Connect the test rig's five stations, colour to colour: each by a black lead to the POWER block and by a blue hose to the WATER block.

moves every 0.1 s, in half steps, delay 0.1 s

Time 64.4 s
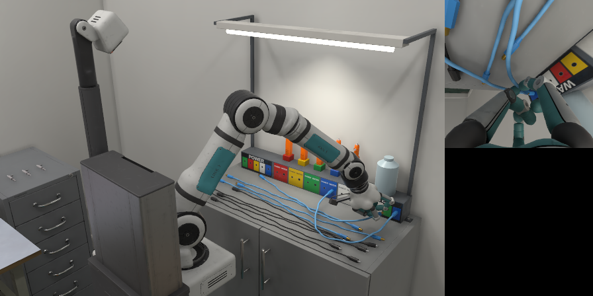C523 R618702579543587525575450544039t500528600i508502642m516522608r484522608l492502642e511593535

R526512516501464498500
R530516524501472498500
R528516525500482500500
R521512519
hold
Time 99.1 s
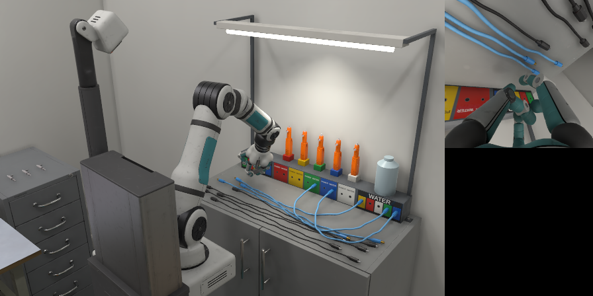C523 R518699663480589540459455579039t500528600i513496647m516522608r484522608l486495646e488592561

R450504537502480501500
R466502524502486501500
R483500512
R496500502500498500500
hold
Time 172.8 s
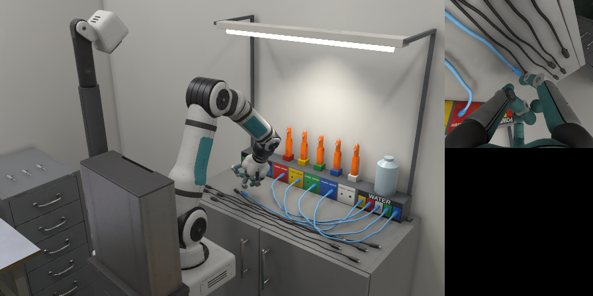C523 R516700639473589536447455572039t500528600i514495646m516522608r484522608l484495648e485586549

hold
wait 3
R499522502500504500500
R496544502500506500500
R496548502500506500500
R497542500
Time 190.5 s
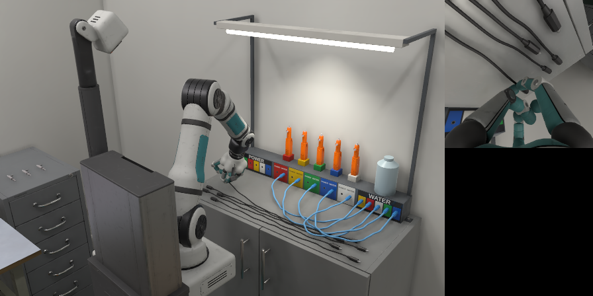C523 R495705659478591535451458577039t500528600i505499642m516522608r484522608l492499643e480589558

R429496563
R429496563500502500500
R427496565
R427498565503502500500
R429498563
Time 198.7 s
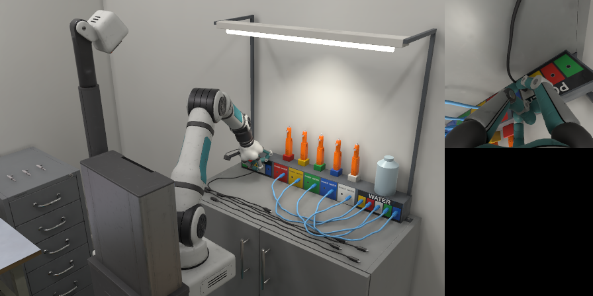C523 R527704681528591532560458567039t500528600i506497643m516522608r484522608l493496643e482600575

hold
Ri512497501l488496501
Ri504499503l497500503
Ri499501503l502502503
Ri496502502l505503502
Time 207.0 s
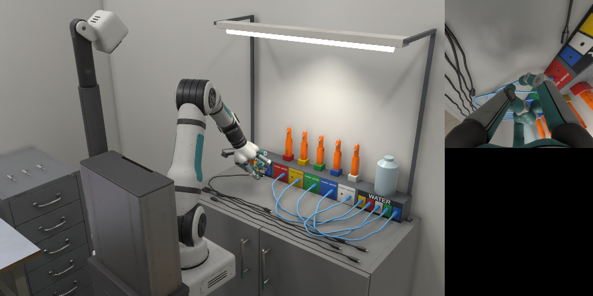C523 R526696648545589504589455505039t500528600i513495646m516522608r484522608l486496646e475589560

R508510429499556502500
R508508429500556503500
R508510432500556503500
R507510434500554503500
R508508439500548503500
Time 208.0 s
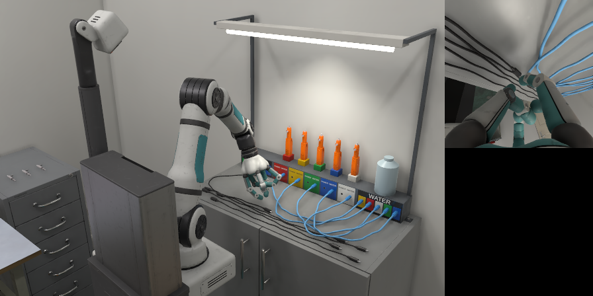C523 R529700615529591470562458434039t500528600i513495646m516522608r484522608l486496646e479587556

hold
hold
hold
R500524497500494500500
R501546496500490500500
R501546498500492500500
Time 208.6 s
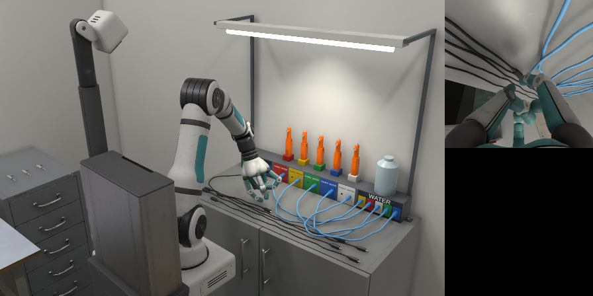C523 R529703615530591470563458434039t500528600i513495646m516522608r484522608l486496646e479588556

R501532498
R503520500
R505512504
R508506506
R509504508
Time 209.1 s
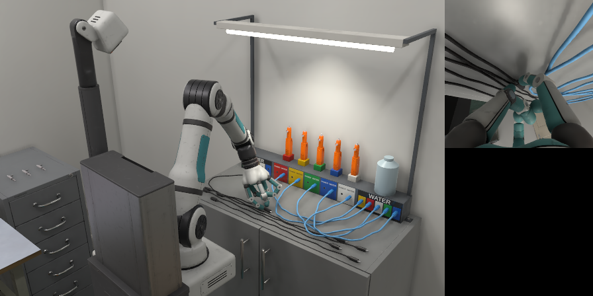C523 R530710615530591470564458436039t500528600i513495646m516522608r484522608l486496646e481590560

R506506502
R503508500
R501510498l500499501
R500514497l500499502
hold
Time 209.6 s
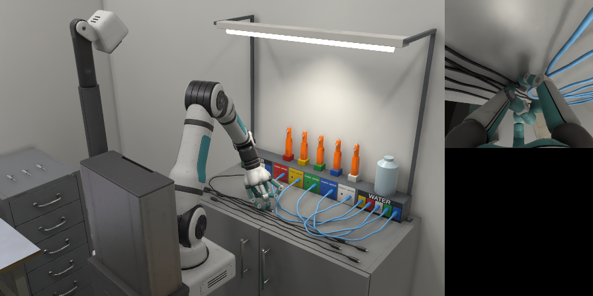C523 R531711616530591470564458436039t500528600i513496646m516522608r484522608l487496646e482591562

R501508496i501499501l500498502
Ri502497502l498495502
Ri502496502l495493503
Ri503495503l493492503
Ri489501497l510500495
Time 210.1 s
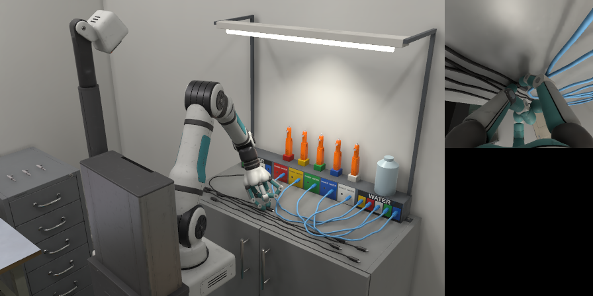C523 R531712616531591471564458436039t500528600i513496646m516522608r484522608l488497646e482591562

Ri480506487l518504487
Ri482505487
Ri487502490l513503490
Ri489498492l512500492
Ri489498493l512500493
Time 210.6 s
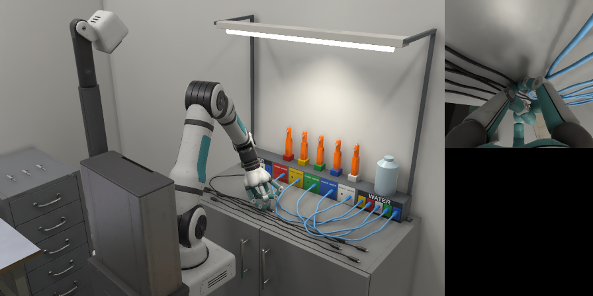C523 R531712616530591470564458436039t500528600i508500643m516522608r484522608l492499643e482591562

Ri489498494l511500493
hold
hold
hold
hold
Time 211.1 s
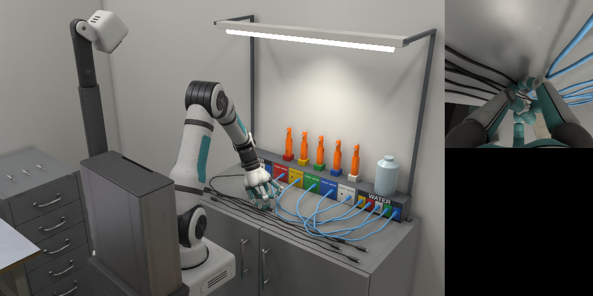C523 R531712616530591470564458436039t500528600i508499644m516522608r484522608l492498643e482591562

hold
hold
R500504500
hold
hold
Ri491499497l509501496
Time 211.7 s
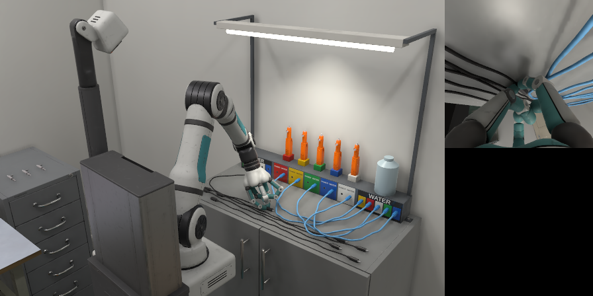C523 R531712616530591470564457436039t500528600i508499643m516522608r484522608l492498643e482591562

Ri480504484l521506483
hold
Rl521505483
Ri483501487l519501485
hold
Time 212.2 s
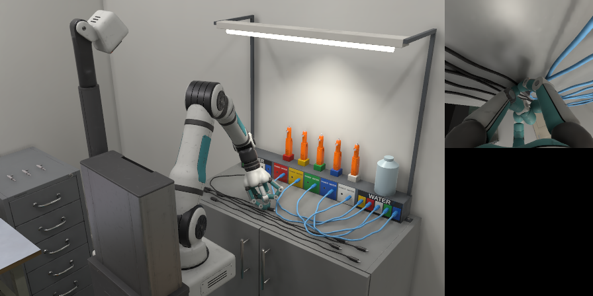C523 R531713616530591470564458436039t500528600i506502642m516522608r484522608l493502642e482591562

hold
hold
hold
hold
R500480497500498500500
R503460497500494500500
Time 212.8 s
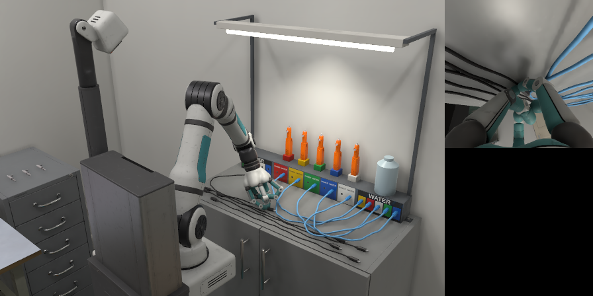C523 R531712616530591470564457436039t500528600i506502642m516522608r484522608l494501641e482591562

R509458495502482501500
R518464494500470503500
R522468492502462501500
R526472493502456501500
R533478491500456503500
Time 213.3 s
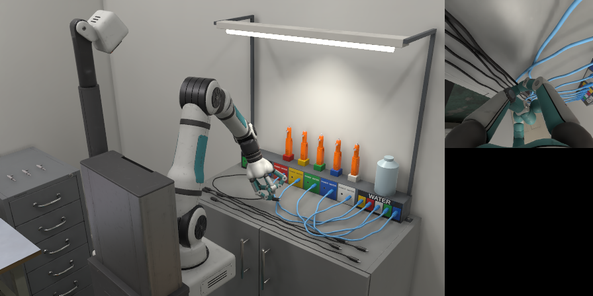C523 R536701615536591482581459458039t500528600i506502642m516522608r484522608l494501641e479585551

R543486491500456503500
R550494492502456501500
R558498492502456501500
R560500492500454503500
R560502492500454503500
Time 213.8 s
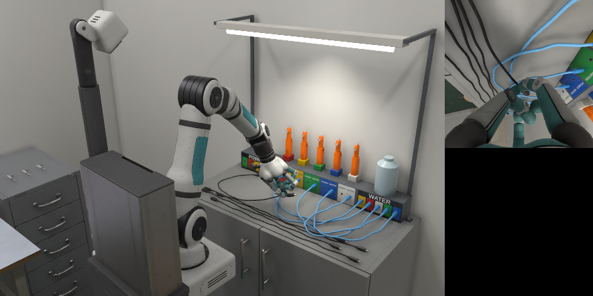C523 R551698614538592498592462496039t500528600i506502642m516522608r484522608l494501641e481583544

R562502493502456501500
R562502493500456500500
R560502492499454502500
R560502492499454502500
R563502492499454502500
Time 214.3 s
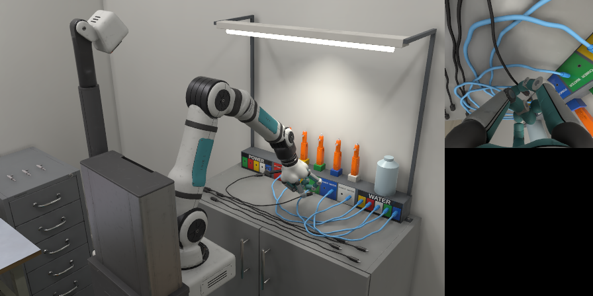C523 R566699613534593513588464531039t500528600i506502642m516522608r484522608l494501641e486584543

R562502493499454502500
R563504495499456502500
R565508499499458502500
R565518506500468500500
R560524512500480500500
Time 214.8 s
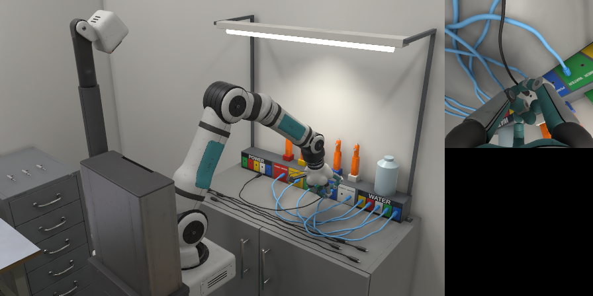C523 R584700612525594524569466564039t500528600i506502642m516522608r484522608l494501641e497588544

R547522512498488499500
R534516509500492497500
R516508505501496498500
R504504501
hold
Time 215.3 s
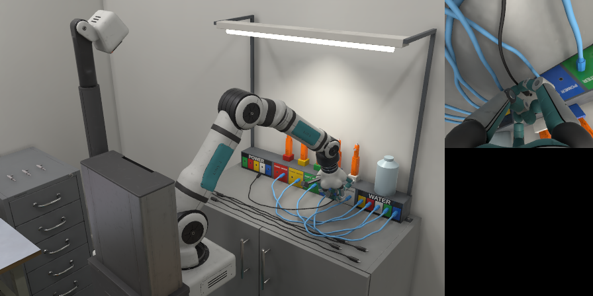C523 R594704615523594526563466570039t500528600i506502642m516522608r484522608l494501641e507595548

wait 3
R498500499
hold
R498500499
hold
hold
R502502501497500503500
R503502503496500505500
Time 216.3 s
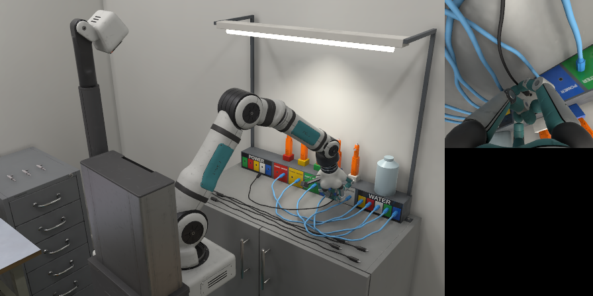C523 R593704615523594526563465570039t500528600i506502642m516522608r484522608l494501641e507595548

R503504505496500505500
R505502507495500503500
R503502505
R505502504
R505500504
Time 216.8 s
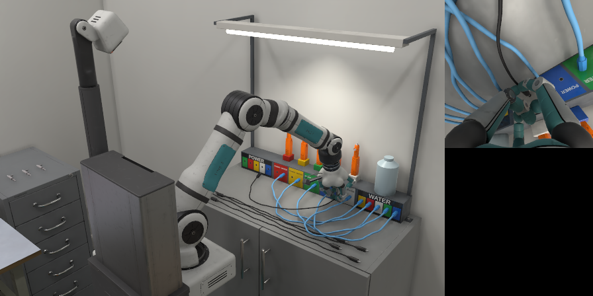C523 R595705616520596522564471571039t500528600i506502642m516522608r484522608l494501641e509597551

R505500504
R505500504505500497500
R506498502508500493500
R506498502507500495500
hold
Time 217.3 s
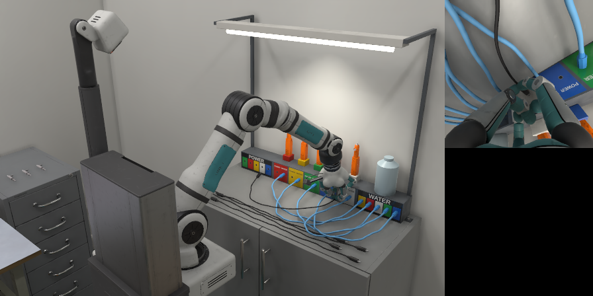C523 R596704617522594525563467570039t500528600i507499642m516522608r484522608l494499642e509597550

R502500501501500498500
hold
hold
hold
hold
hold
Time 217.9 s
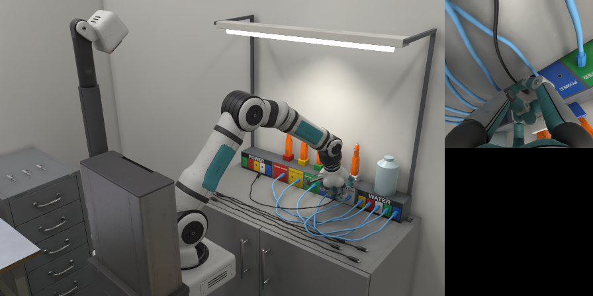C523 R596704618522594525563466570039t500528600i507499642m516522608r484522608l494498642e509597550

hold
R504500501504500495500
R507498503508500493500
R508496506508500493500
R508496506507500495500
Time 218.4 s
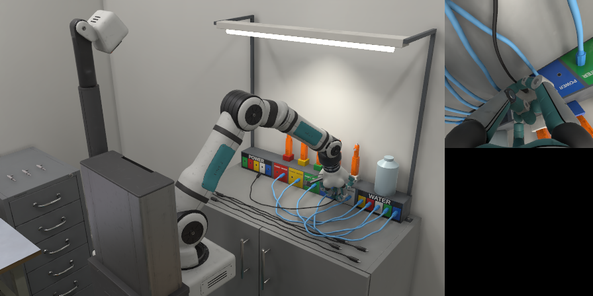C523 R597704618525593528562462569039t500528600i507497643m516522608r484522608l494496642e509596550

R508496506504500495500
R507498503
hold
hold
hold
R503500503
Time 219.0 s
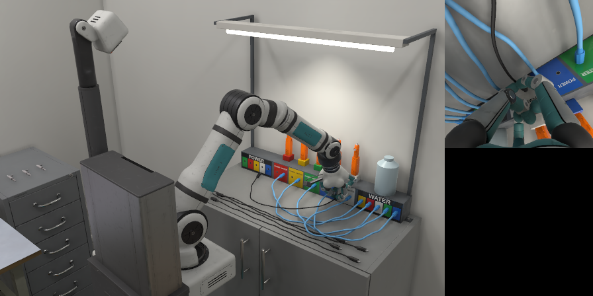C523 R597704618526592530561460569039t500528600i507496643m516522608r484522608l494495642e508596549

R501502498
R500504497
R500504497
hold
hold
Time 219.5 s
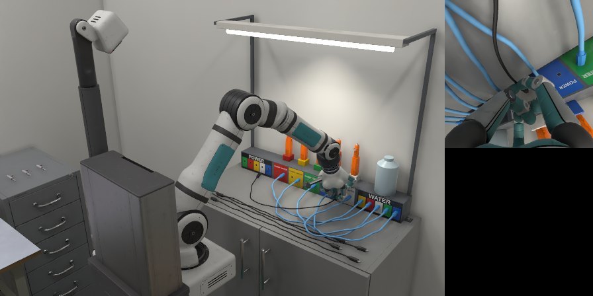C523 R597704618527592530561460568039t500528600i507498642m516522608r484522608l494498642e508596549

R500500500
Ri510497501l489496502
Ri511496500l488496501
Rl489496500
R500502497i507497503l491497503
Ri500499504l499500504
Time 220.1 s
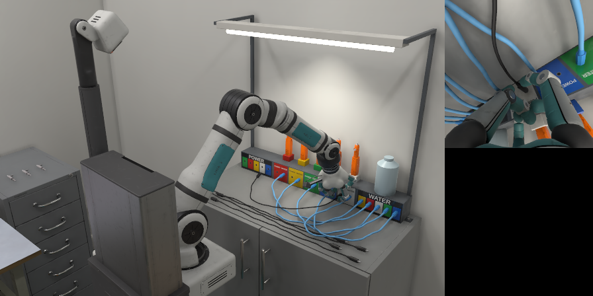C523 R597704618527591530561459568039t500528600i516495642m516522608r484522608l485495642e508596549

Ri496501503l504502503
Ri496501502l504501502
Rl502501501
Rl501500501
hold
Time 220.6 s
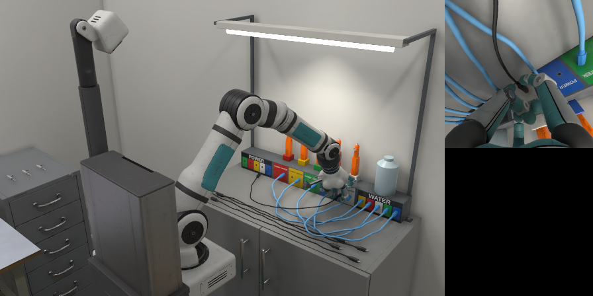C523 R597704618527591530561459568039t500528600i514495646m516522608r484522608l486495646e508596549

hold
R502504504505500497500
R504506508509500492500
hold
R502502501
hold
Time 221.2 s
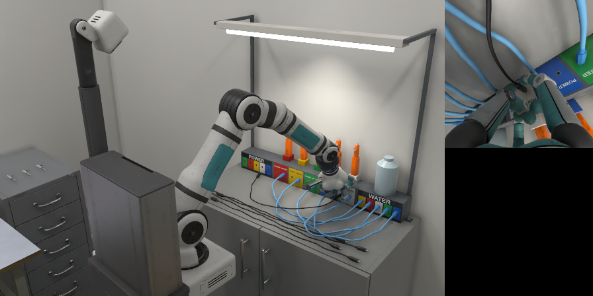C523 R597705619530589534559455567039t500528600i514496646m516522608r484522608l487495646e508595549

Rl499501500
hold
hold
R500504500
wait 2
R498504499503500500500
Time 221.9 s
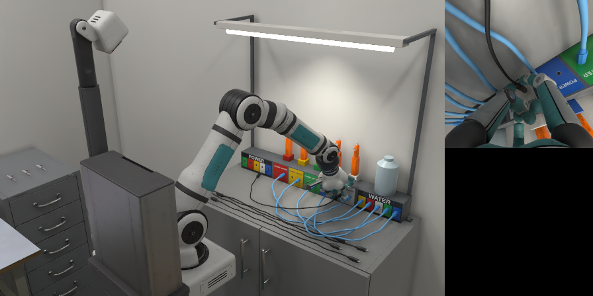C523 R598705619530589533559455567039t500528600i514496646m516522608r484522608l487495646e508595549

hold
R500502500500500500500
Rl500500501
hold
Ri490503498l511504496
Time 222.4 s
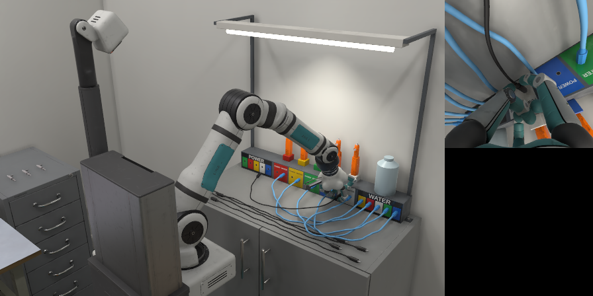C523 R597705619531589534559454566039t500528600i514495646m516522608r484522608l487495647e508595549

Ri478507485l522508485
Ri478507484l522508484
Ri478507485l522508484
Rl522506484
Rl522505484
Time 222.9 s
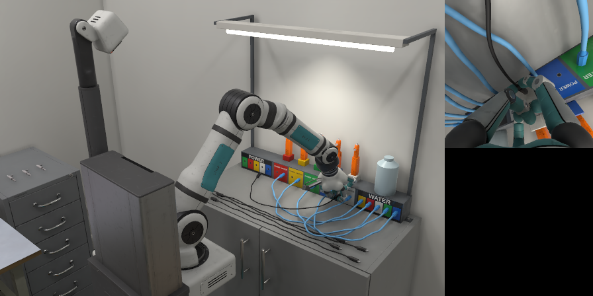C523 R597706619530589534560455566039t500528600i510498645m516522608r484522608l490498645e508595549

hold
Ri479505486
Rl520507485
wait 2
R507498503503500497500
R513496506505500497500
R517494508507500495500
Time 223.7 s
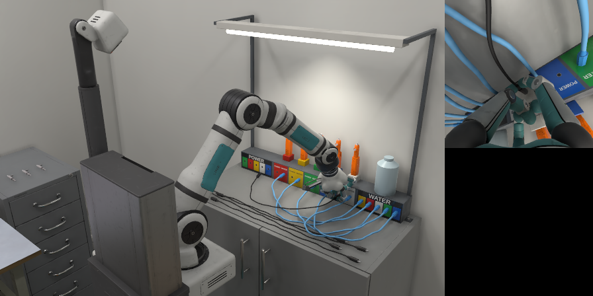C523 R597706619530589534559454566039t500528600i510498645m516522608r484522608l491497644e508595549

R517492511505500494500
R517490514506500492500
R517490517508502493500
R519492518509502492500
R521492519506500492500
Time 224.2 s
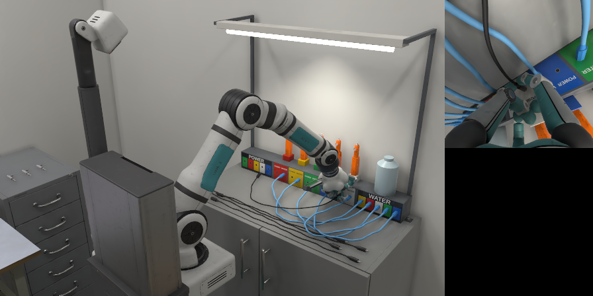C523 R599704620534586538558449564038t500528600i510492646m516521608r484521608l492493645e508595548

R519494515505500494500
hold
hold
R514496514
hold
R510500510
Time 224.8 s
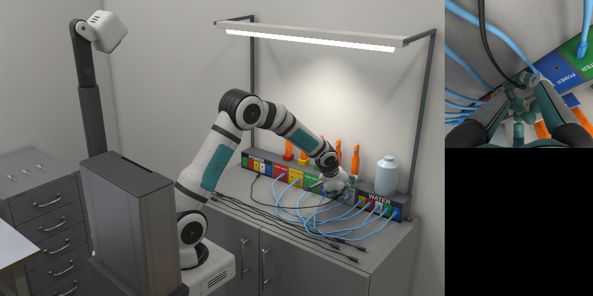C523 R599704621535585540557447563038t500528600i510489647m516521608r484521607l492490645e508595548

R506502505
R503504500
R500504497
R500502500l520510485
R503500503i479507485l521507485
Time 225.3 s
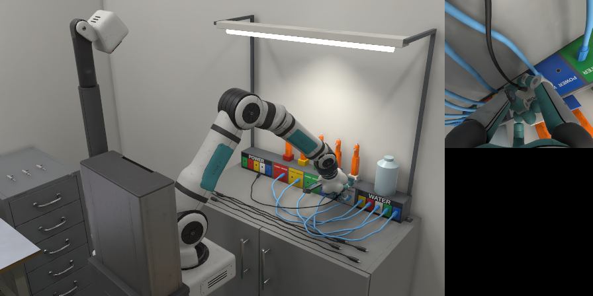C523 R598705620536584540556446563039t500528600i509496646m516522608r484522608l492497644e507594548

Ri479506485l521505485
hold
Ri496501496l503501496
Ri511497500l489497500
Ri511497500l489497500
Ri512498500l488498500
Ri507499501l488500499
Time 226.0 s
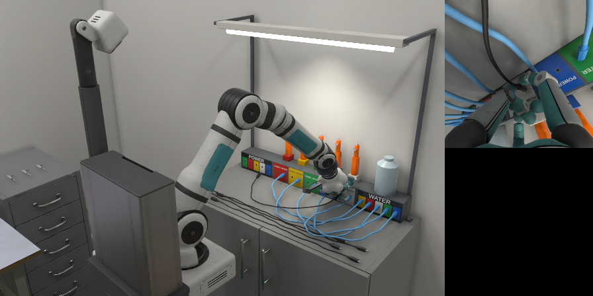C523 R599705620536584540556446562039t500528600i516493644m516522608r484522608l488495641e507594548

Ri503500502l486500500
Ri504500504l482500504
Ri504501505l478499509
Ri502501502l486499507
Ri501501500l495498505
